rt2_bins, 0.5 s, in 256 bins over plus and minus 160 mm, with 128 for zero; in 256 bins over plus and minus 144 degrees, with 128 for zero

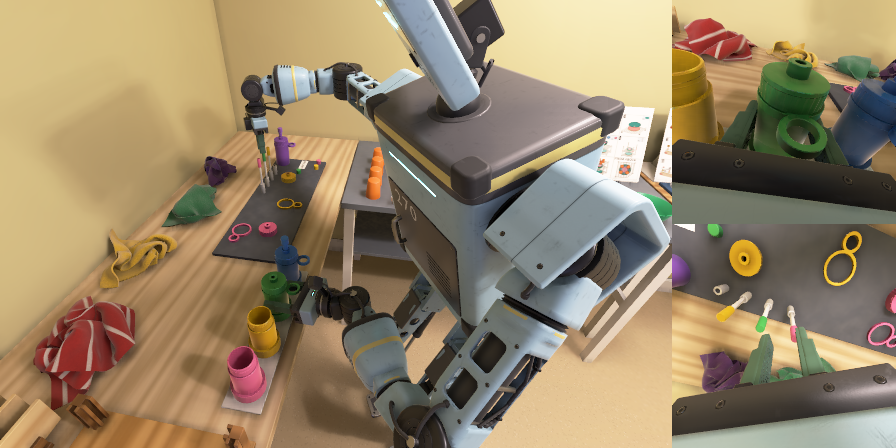R 334 -684 192, 0 1 -100, -4 100 1, 28. L 406 -98 72, 78 -60 -17, -61 -80 -1, 57. Base. Camera 445 464 718, -26 -75 -61, -95 32 1

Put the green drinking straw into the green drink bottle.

0 123 108 129 128 128 130 190 128 128 128 128 128 128 145 128 128 128
